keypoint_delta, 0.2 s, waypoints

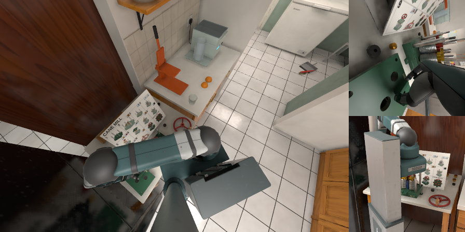R -221 874 -8, 35 85 -38, 56 13 82, 25, tips 19 17 124, 16 70 125, 6 43 66. Base. Camera 928, 0 90 44, 100 0 0

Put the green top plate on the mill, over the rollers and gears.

R499462514502503510487499485t498528493i503472490m500501498 B500500500
